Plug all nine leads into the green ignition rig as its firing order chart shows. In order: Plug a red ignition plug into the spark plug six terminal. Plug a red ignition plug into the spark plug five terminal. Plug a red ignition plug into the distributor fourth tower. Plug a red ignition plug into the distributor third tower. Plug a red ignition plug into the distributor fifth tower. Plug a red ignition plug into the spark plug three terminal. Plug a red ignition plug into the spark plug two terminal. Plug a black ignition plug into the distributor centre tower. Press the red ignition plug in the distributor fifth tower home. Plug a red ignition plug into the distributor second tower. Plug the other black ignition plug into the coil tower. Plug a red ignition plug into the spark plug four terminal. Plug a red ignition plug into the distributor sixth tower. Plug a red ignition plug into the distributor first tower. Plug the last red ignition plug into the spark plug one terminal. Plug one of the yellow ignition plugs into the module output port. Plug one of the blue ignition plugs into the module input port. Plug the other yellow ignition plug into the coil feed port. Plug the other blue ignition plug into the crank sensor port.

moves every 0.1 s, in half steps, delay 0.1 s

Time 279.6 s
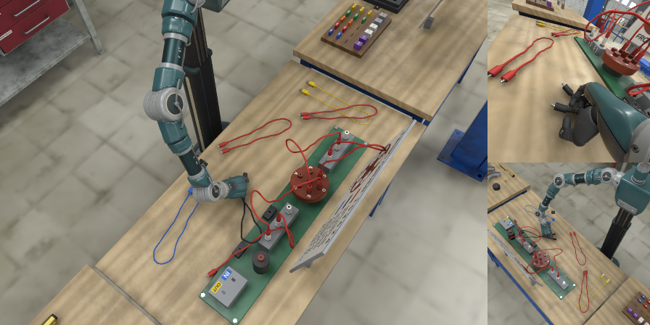C558 R474845441492594533594497533012t517528606i518566608m506544574r490540566l479539559e431733450

R500500502i500495500
Ri501495500
Rt500501500i501495500
Rt500502501i501495500
Rt500503501i501495500
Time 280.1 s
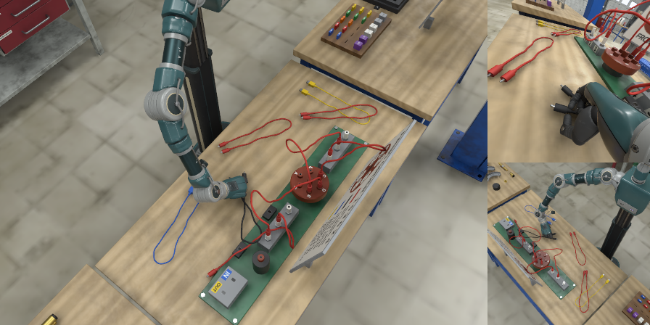C558 R474845440491594533594497533003t518533606i519558608m506544574r490540566l479539559e431733450

Rt499503501i500495500
Rt500503498i500496498
Rt501510494i502490493m500500497r500500498l500500498
Rt502517490i504484489r500500497
Rt501514493i502487492m500500497l500500497
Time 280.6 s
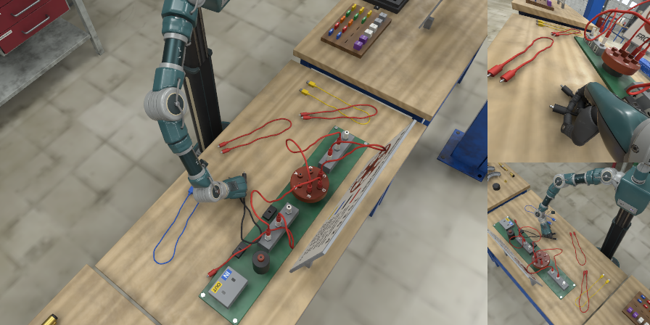C558 R474845440491594533594497533000t518536605i521554607m506544573r490540565l479540558e431733450

Rt501508496i500492495m500500497r500500497
Rt500508497i501492496m500500497r500500497l501500498
Rm500500497l501501498
Rm500500497r500500497l500501498
hold
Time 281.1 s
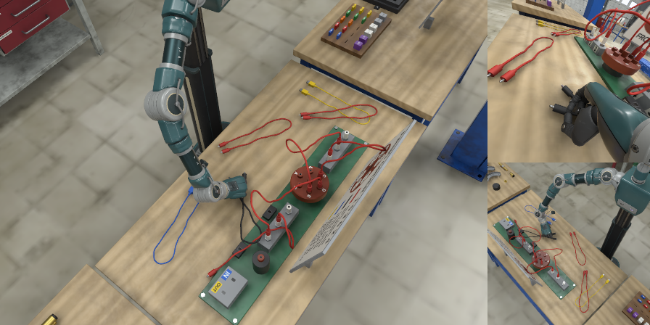C558 R474845441491594533594497533000t518536606i519554608m506544568r491540561l479540555e431733450

Rm500500497r499500497l500500498
hold
Rm500500497r500501498l500501498
hold
hold
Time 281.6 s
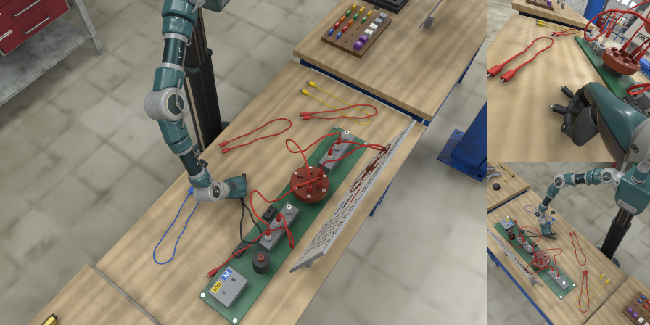C558 R474845441491594533594497533000t518536606i519554608m506544563r490541557l478541552e431733450

R498488504m500501499r499501499l500501499
R498474504
R496456506
R492440510i502491495r500502499
R491418516500498500500
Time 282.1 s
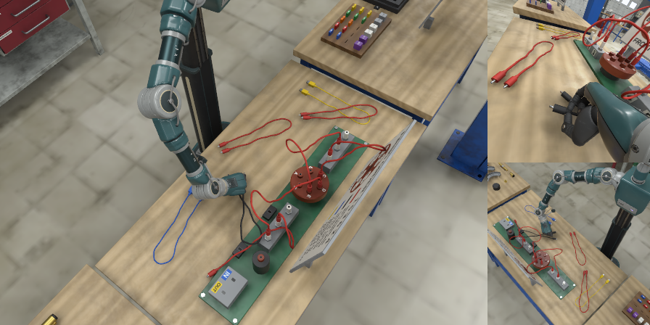C558 R474837441491594533594497533000t518536606i519554608m506545562r490542556l478542551e426725447

R489402523502496500500
R489396529502494500500
R494398532498494498500t501511495i501489494
R502402538492490496500t501513493i501488492
R510410542486488493500t501512494i501489493
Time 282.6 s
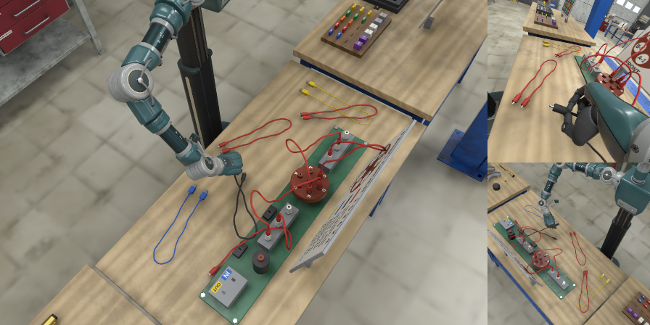C558 R472810448490595529592497539000t517536606i519554608m506545562r490543556l478542551e410702448

R520434539479486489500t501509496i502491495
R526462535473486487500
R533482528471486485500
R535494520469486483500
R535498516469488481500
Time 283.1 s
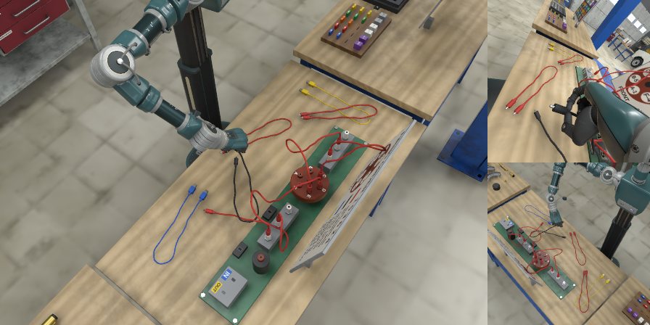C558 R480800455500600504586497551000t517536606i521554609m506545562r490543556l478542551e404694451

R535498512471490481500
R537498510471490481500
R538498508469490479500
R540498506469490479500
R540498504473492481500
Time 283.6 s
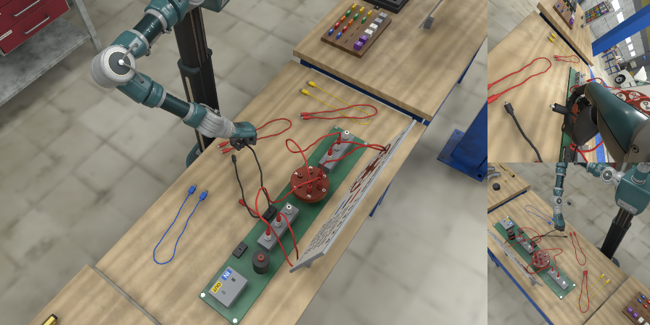C558 R490800455519595478580498560000t517536606i521554609m506545562r490543556l478542551e405695451

R538496502477492483500
R530496503483494487500
R528496507487494487500
R528496505485496489500
R538498498479494485500
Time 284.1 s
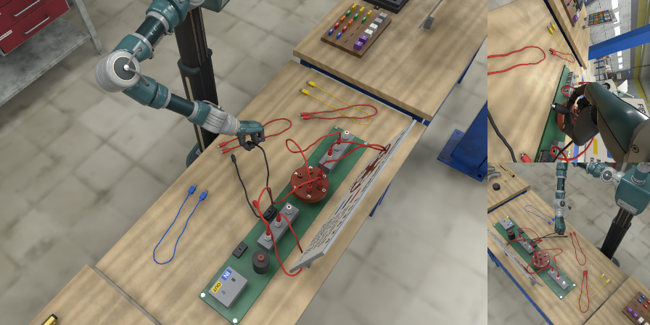C558 R498800454532588465577497564000t518536606i521554609m506545562r490543556l478542551e407698450

R548498496475492481500
R556498495473490477500
R558496491473490475500
R558496489473490475500
R555498487473492475500
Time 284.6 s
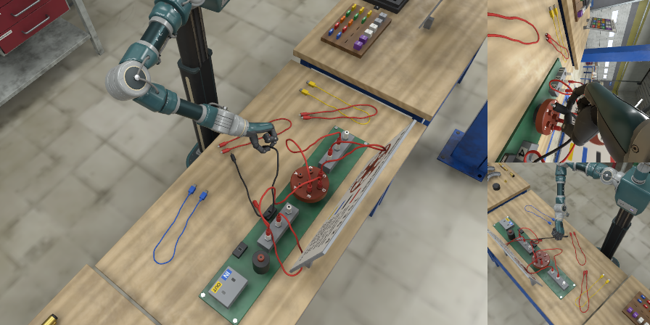C558 R513799450553568449570498571000t518536606i521554609m506545562r490543556l478542551e413707447

R553498485475492475500
R553498483475492475500t501510495i499490494
R553500479475492473500t501509495i499491494
R555500475475494473500t501510495i498490494
R557502471475494473500
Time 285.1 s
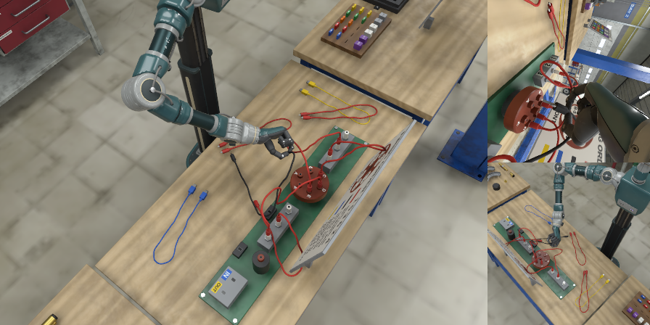C558 R529798443570540440565499576000t517536606i520554608m506545562r490543556l478542551e422718447

R559506467477494473500t502512494i502488492
R555510467479494477500t502514493i501487491
R547512468481496481500t502515492i502485490
R535514472487498487500t502517490i504484488
R525514479494500492500t502518489i504482487
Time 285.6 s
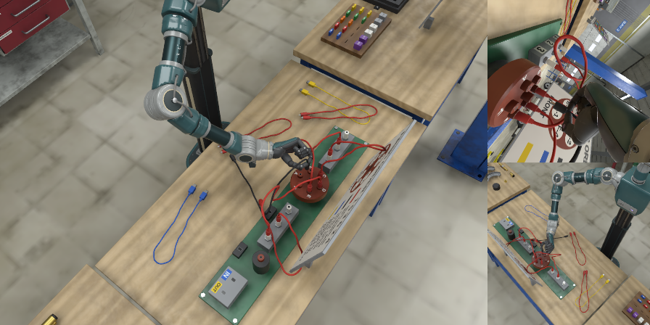C558 R542800434578515439562500579000t518537606i519554608m506545562r490543556l478542551e432728447

R515510487
R508508494
R502504498
Rt502514492i503485490
R500500502t502512494i503487492
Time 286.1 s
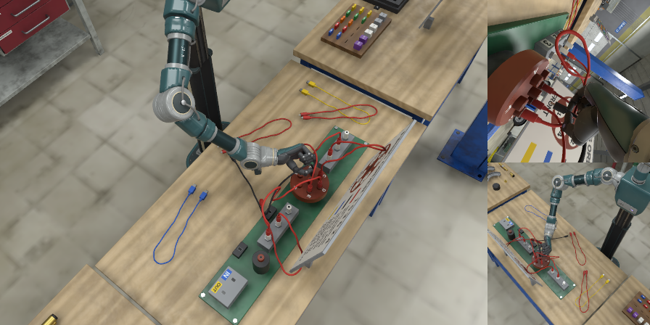C558 R545802431578513439562500579000t518537606i519554608m506545562r490543556l478542551e437732448

Rt501508497i502491495
R500498504498500500500t501508496
hold
hold
hold
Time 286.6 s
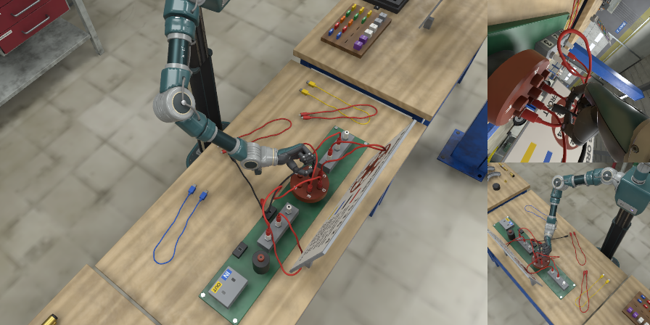C558 R545802431578512439562500579000t518536606i523554609m506545562r490543556l478542551e437733449

hold
hold
hold
R498506502510502494500
R496512502518504489500
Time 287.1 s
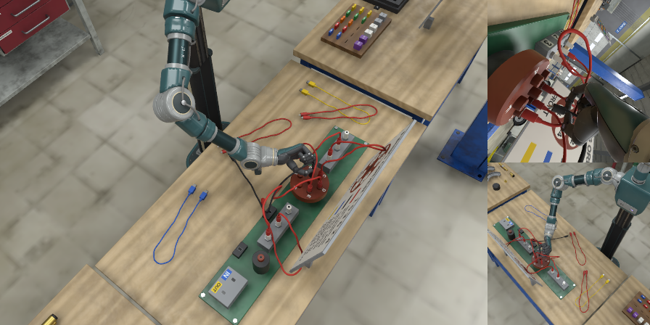C558 R545803431578512438562497578000t518536606i523554609m506545562r490543556l478542551e438733449

R496516504521504487500t501510495i498490493
R496514504519502487500t501512494i498488492
R498514504512502491500t502513493i501486491
R498514502t502515492i503485490
R500510504500500500500t502514492
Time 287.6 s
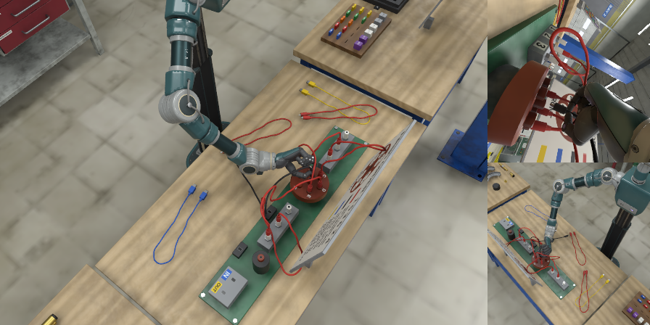C558 R544807432578514439563481575000t517537606i519554609m506545562r490543556l478542551e441738451

R500508502t501509495i502490493
R500506502500500500500t502508496i502490494
R498508502502500500500
R496508502502500500500t501510495
R496510502504500498500t502512494i503488492
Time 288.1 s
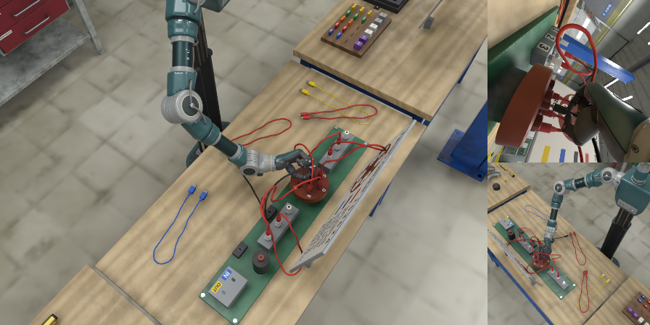C558 R544809431578514439563480575000t517536606i519554609m506545562r490543556l478542551e442739452

R498516502504500498500t502514493i503486491
R496522502504500498500t503515492i503485489
R494526502t504517491i504483488
R494528502502500502500t505518489i504481486
R496530504t505517490
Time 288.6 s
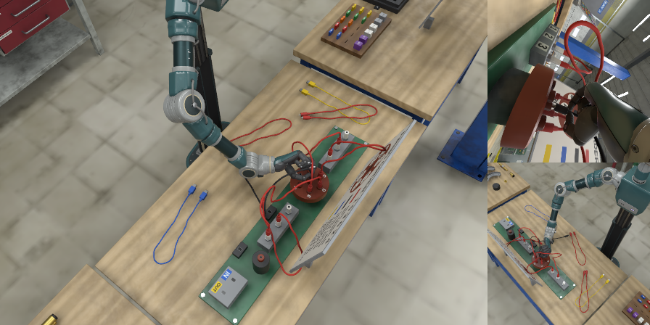C558 R544810431578513439562475574000t514538605i519555609m506545562r490543556l478542551e444742453

hold
hold
hold
hold
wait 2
R498512506494500508500
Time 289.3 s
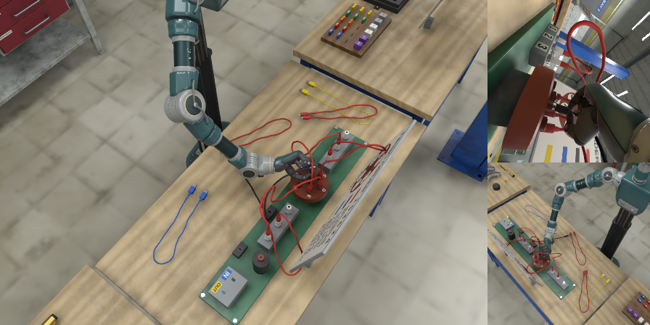C558 R544810431578513439562474574000t513538605i518555609m506545562r490543556l478542551e444742453

R502496508491500512500
R502488506
R500484504
R500478504t505516491i504483488
R498476506t504511494i502487491
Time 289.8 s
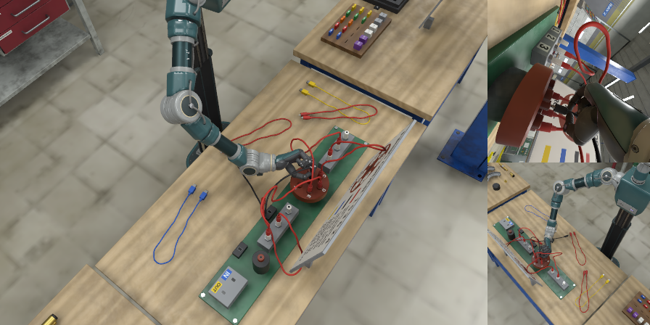C558 R544808431577515439563481575000t515538605i519554609m506545562r490543555l478542551e440738451

R498482504t504508497i502490494l500500499
hold
hold
R500498502
hold
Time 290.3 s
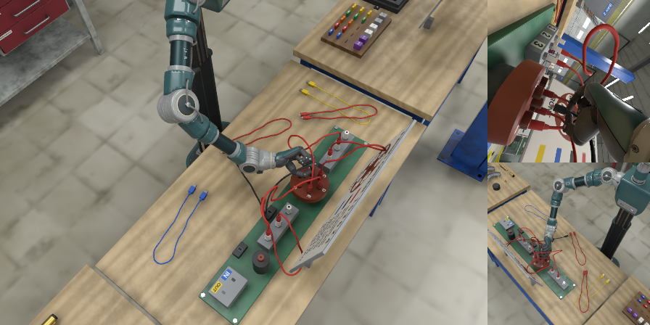C558 R544805431578515439563481575000t516537606i519554609m506545562r490543555l478542550e439737450

hold
hold
hold
hold
hold
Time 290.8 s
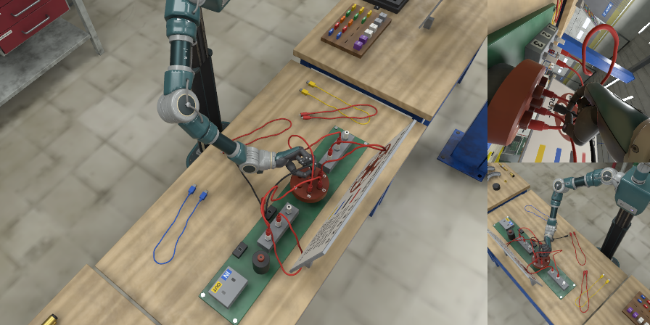C558 R544805431578515439563481575000t516537606i519554609m506545562r490543555l478542550e439737450

hold
hold
hold
R498504504497498512500
R498510504493496522500
R498512504495498516500t503510495i502489492l501500501
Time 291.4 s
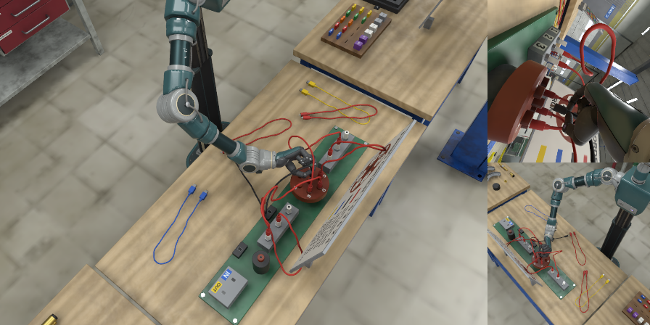C558 R544807432577519439563488576000t516537606i519554609m506545562r490543555l478542550e439735449

R500514504t502509496i501490493
R500512504
R500508502
R498506502
R498508502502500500500t502509496
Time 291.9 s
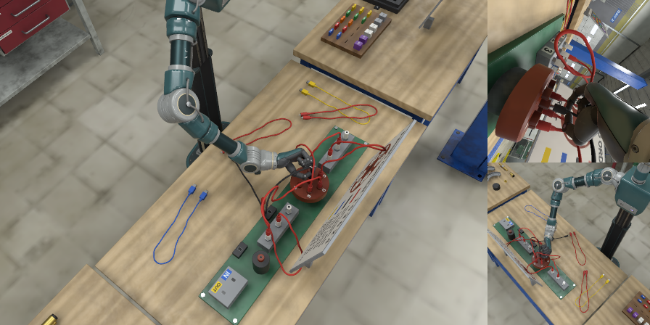C558 R544809432577521439563490577000t516537606i521554610m506545562r490543556l478542551e440736450

R496510500504500498500t503511495i500488492
R494512500t503513493i500486490
R494516502502500498500t503514492i501485489
R496520502504500498500t504516491i504483488
R496524502504500500500t505517490i504482487
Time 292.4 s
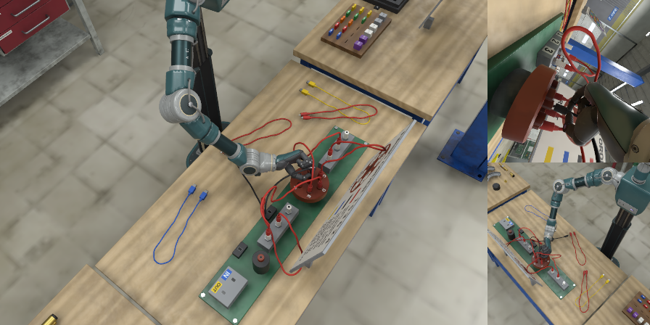C558 R544811431577520440563485576000t515537606i519554609m506545562r490543556l478542551e442738451

R494526504t505518489i504481486
R494520504502500502500
hold
hold
hold
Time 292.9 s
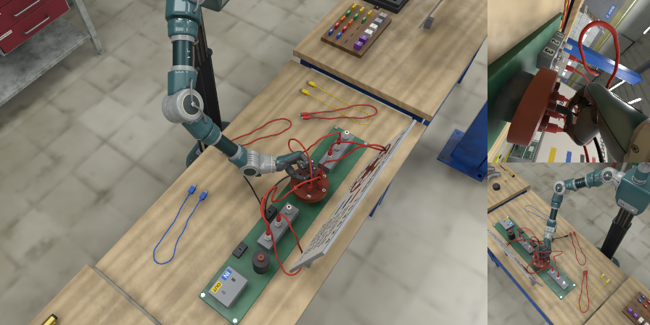C558 R544812431577520440563484576000t514538605i519555609m506545562r490543556l478542551e443739451

hold
hold
hold
hold
hold
R496508504498498504500
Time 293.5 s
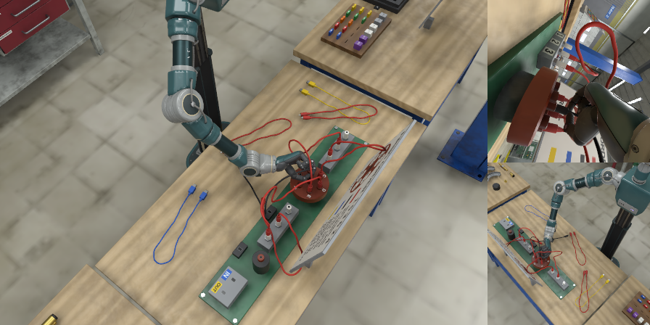C558 R544812431577520440563484576000t514538605i519555609m506545562r490543556l478542551e443739451

R496500504494498506500
R498496504
R498492504496500502500
hold
R498494504t504516491i504483488
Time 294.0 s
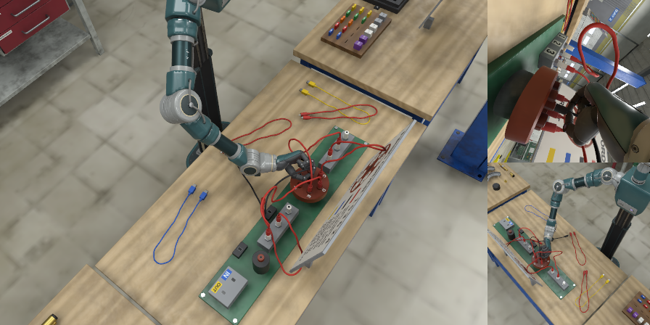C558 R544812431577521440563488577000t516537606i519554609m506545562r490543556l478542551e441737451

Rt504518489i504481486
hold
Ri504482486l500499500
Rt503512494i502488491m500500503r500499502l500499501
R498498504t502501499i500501496m500498507r500499504l501498505
Rt502493501i499511498m500500508r500498508l501498507
Rt501491502i498512499m500500506r500499505l501498506
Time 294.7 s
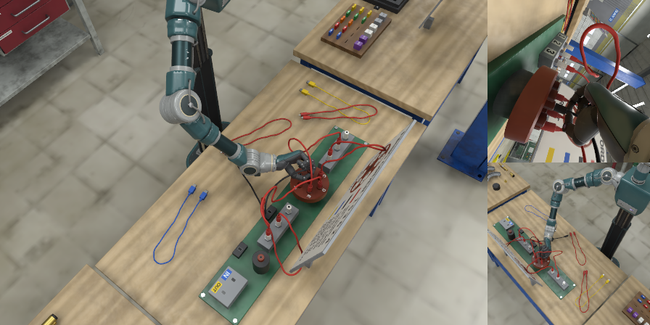C558 R544811431577520440563488577000t517536605i519558607m506543569r490542560l479540555e441737451

R494496504t501490502i498510500m500500506l500499504
R488492507t500495500i499504501r500500502
R480486511t500499499i500500501
R477478515i500499500r500500502
R481472521508500506500i500499500r500499502
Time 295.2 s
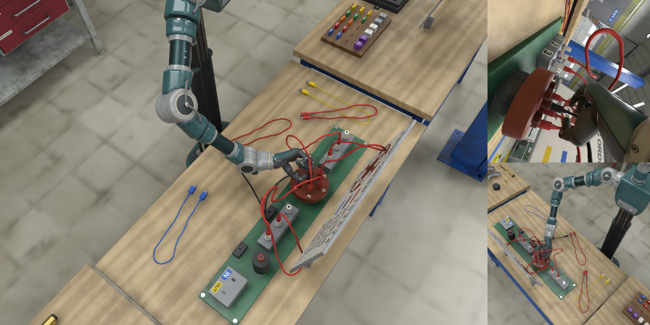C558 R540809433577521440563488577013t518528606i518567608m506543574r490541564l478539559e437734450

R489468527517498511500r500499502
R494466536523496517500r500499502
R490468545525496521500r500500501
R488470553525494525500
R489474557525494527500
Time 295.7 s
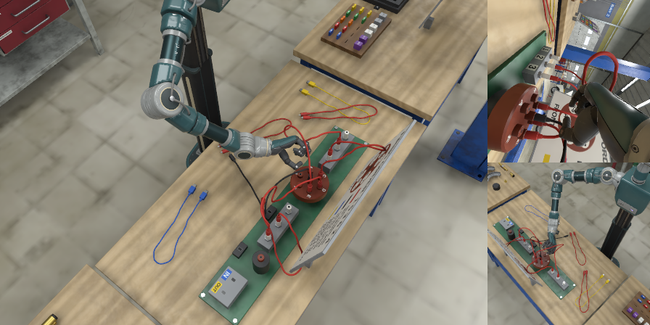C558 R538802441574542448563483576012t517528606i517566608m506543574r490540567l479539559e431725447

R489476559523494527500
R489476559521494527500
R489478559519494529500
R489478561519494529500r500500499l501500501
R489478561519494529500
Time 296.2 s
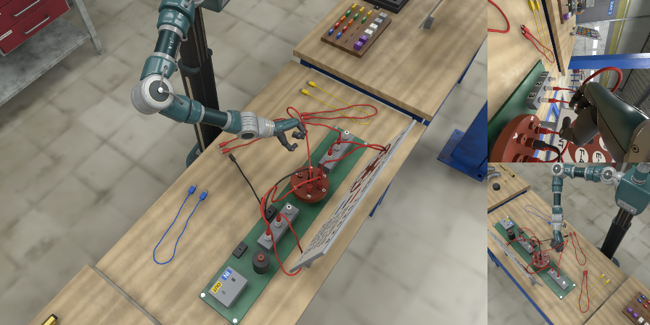C558 R534797458560572465563485576012t517528606i517566608m506543574r490540567l479539559e426715445

R489482563517496531500
R489484567516496533500
R489484569514496533500
R491486562511496529500
R491490557507498524500
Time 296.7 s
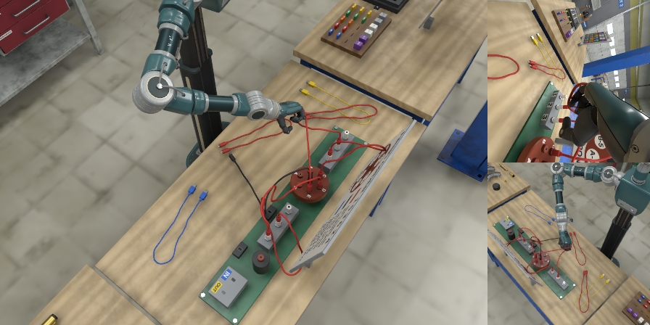C558 R530794473537590477564493577012t517528606i517566608m506543574r490539565l479539560e428713443

R492490548503498518500r500501501
R494492542499498512500
R498492532498496506500
R497492526498496502500r499502502
hold
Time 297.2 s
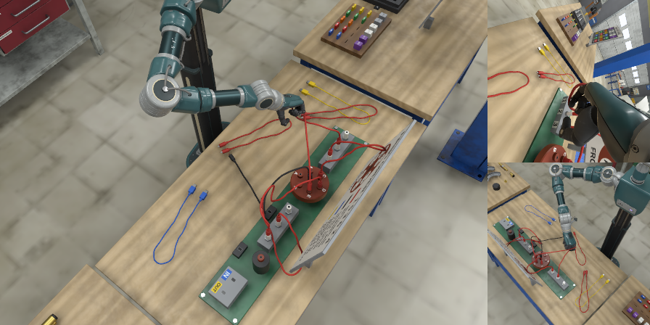C558 R528794478525594479565500576012t517528606i517565608m506543574r491539565l479539560e431714443

R499492520498496498500i500502500
R501492518
Rr500502502
hold
Rr500502503
Ri500502500
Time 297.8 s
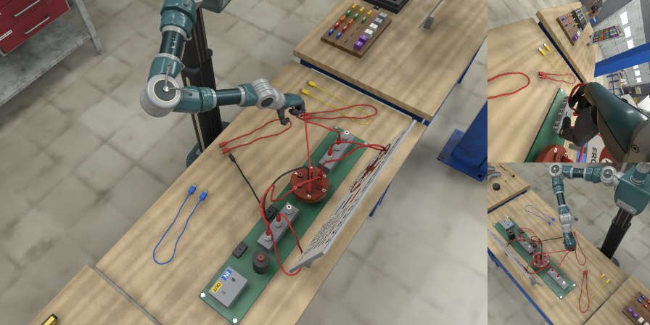C558 R528794479524595479565500576012t517528606i517566608m506543574r490541566l479539560e432715443

hold
R499492514
R496490504
R490486490
R483484473r499501501
R476482459
R467486445
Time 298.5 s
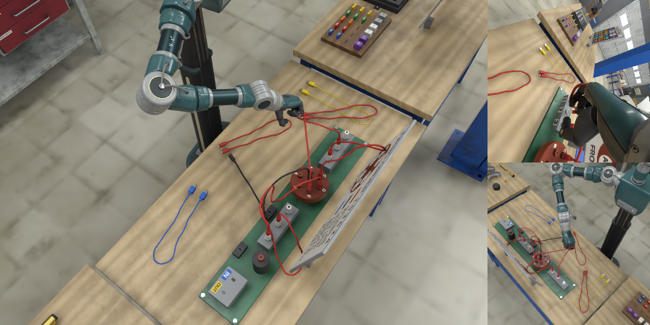C558 R526792475525595479564500577012t517528606i517566608m506543575r490541568l479539560e429712443

R457490438l500500499
R445496439502510500500r500500499
R442500449506518502500r501499499
R461500472504514502500i500499500
Rr500499499
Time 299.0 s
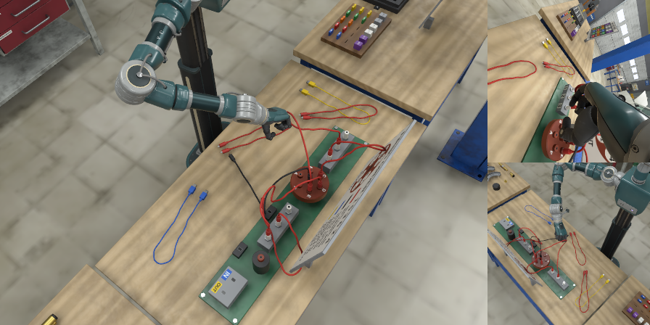C558 R512790458524595479570498572013t517528606i517568608m506543575r490541567l479539559e415703446

Ri500499500
Ri500499500
hold
hold
hold
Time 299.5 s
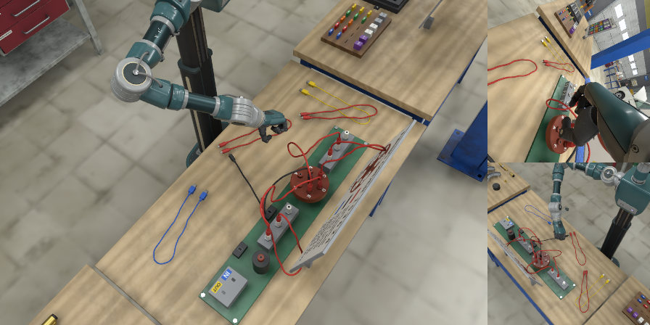C558 R512790458523595479570499571012t517528606i517566608m506543575r490540566l479539559e415703446

hold
hold
hold
hold
hold
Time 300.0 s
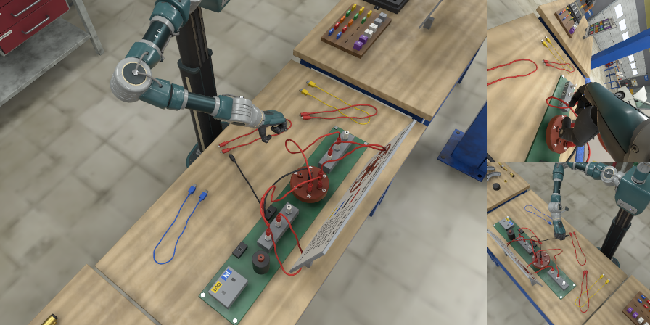C558 R512790458523595479570499571012t517528606i517566608m506543575r490540566l479539559e415703446

hold
hold
hold
hold
hold
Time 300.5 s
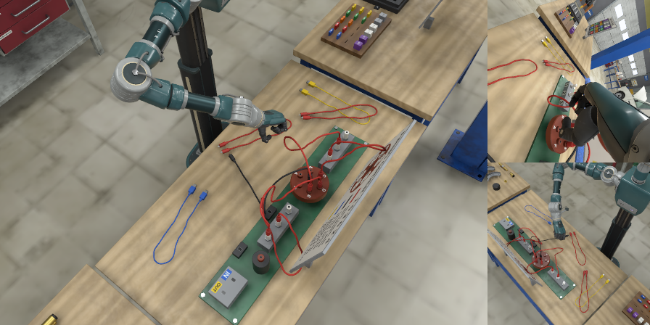C558 R512790458523595479570499571012t517528606i517566608m506543575r490540566l479539559e415703446

hold
hold
hold
hold
hold
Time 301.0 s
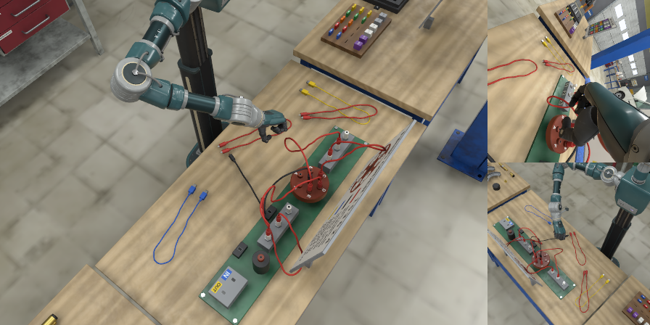C558 R512790458523595479570499571012t517528606i517566608m506543575r490540566l479539559e415703446

hold
R488504499500502500500
R474510493502504500500
R461516486504512500500
R451520482506520502500
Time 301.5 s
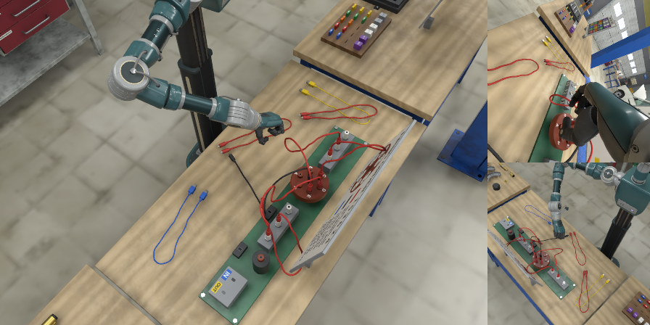C558 R507792456522595480573497568012t517528606i517566608m506543575r490540566l479539559e412701447

R445526477510524502500
R439534473510526500500
R441538471510528500500
R447538470510528500500
R455538470508526500500
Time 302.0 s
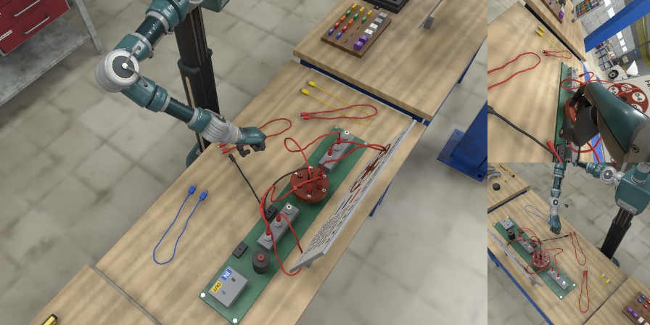C558 R493801449518597484586493550012t517528606i517566608m506543575r490540566l479539559e407698450

R463540470508522500500
R469542469508522498500
R472548461508524498500
R474554455508526498500
R484558453510528496500
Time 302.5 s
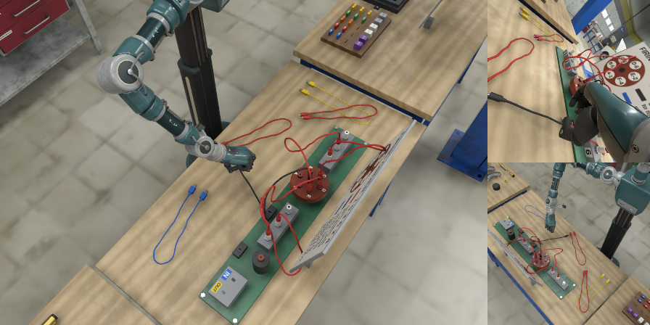C558 R482815437515598489596488526012t517528606i517566608m506543575r490540566l479539559e409702449

R496558448510528496500
R514550447510528494500
R530540449508530494500
R540528456506522496500e546540490
R542518462504514498500
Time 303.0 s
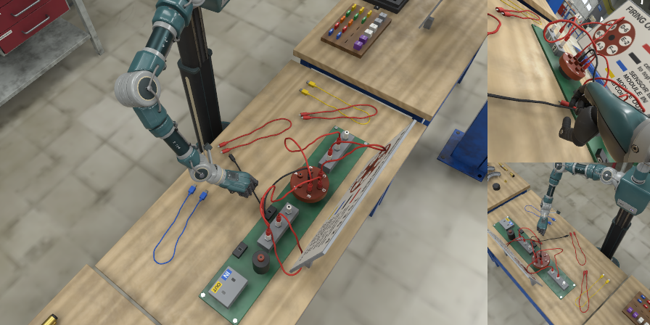C558 R487828424518598494598482500012t517528606i517566608m506543575r490540566l479539559e419714446

R541508470
R531506481
R521502487
R516500491
R508498498
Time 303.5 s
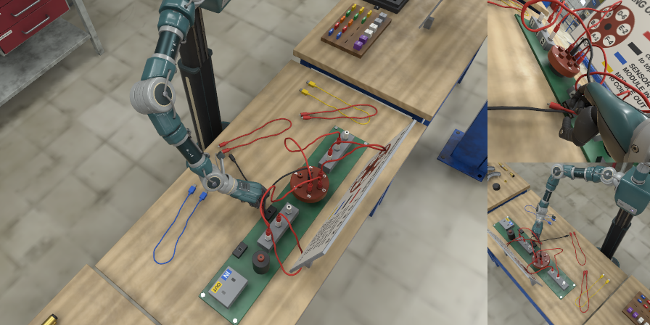C558 R495830417518598494598482497012t517528606i517566608m506543575r490540566l479539559e426718445

R504498502
R500498502
hold
hold
hold
R498498504500492502500t500504500i500496500
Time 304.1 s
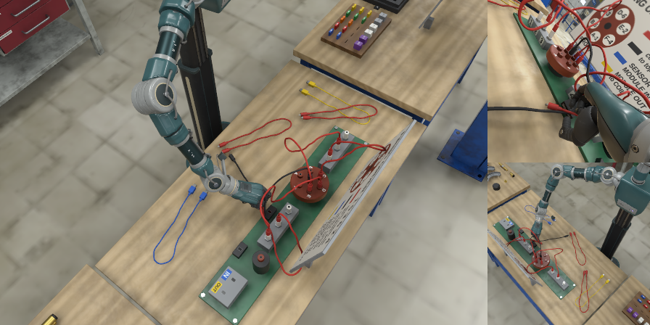C558 R495830417518598494598482497012t517528606i517566608m506543575r490540566l479539559e427718445

R498498506500482504500t500502499i500497499m500500499
R498496504498472504500t500508497i501492497m500500497r500500498l500501498
R496496504498466504500t500502500i500498500m499500500r501500500l500500501
R496496506498468504500t501504499i501495499m500500499r500500499l501500500
R496498506498474504500t500497502i500502502m500500502r500500501l500500501
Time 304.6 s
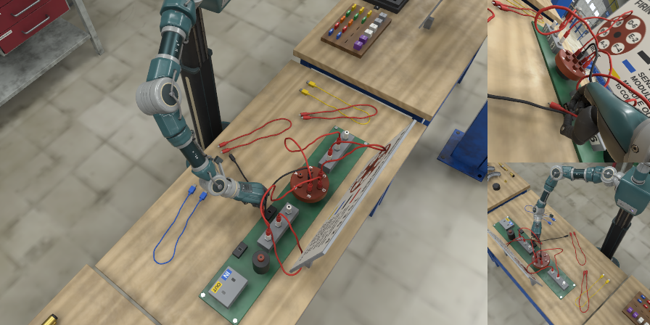C558 R495830418516599497597485519004t518533605i518560607m506543573r490540566l479539559e432717443

R496496504498476504500t500499500i500498500m500500501
R496496506498476504500t499498501i499502501
R498496506496476504500
R498498506496478502500t500500501
R498496504498478502500
